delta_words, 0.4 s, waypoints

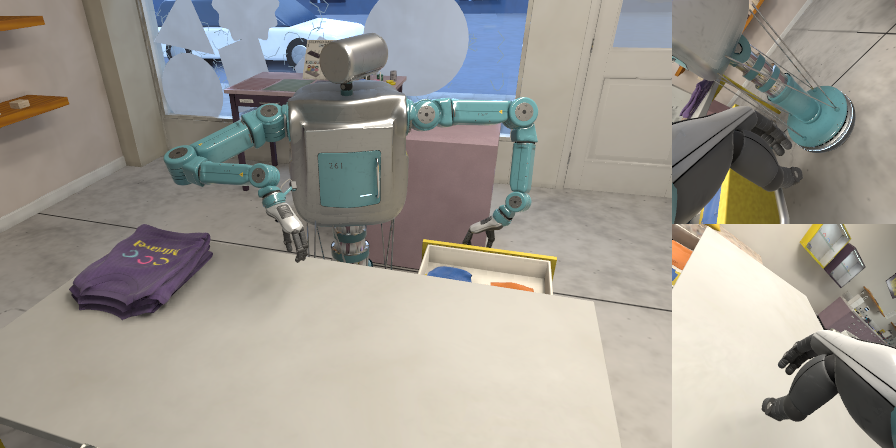R -139 696 1122, 3 100 -4, 54 -5 -84, 49, tips 15 15 124, 22 79 125, 5 79 125. L 458 902 1422, -3 99 -10, 96 0 -26, 30, tips 15 -24 124, 21 -69 125, 5 -69 125. Base. Camera 1618, -2 48 88, 100 4 0

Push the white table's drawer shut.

R right 0 open 1t500501500i500500500m500500500 L left 14 near 41 tipaway 0 open 1t500500500i500500500m499500500 B500500500
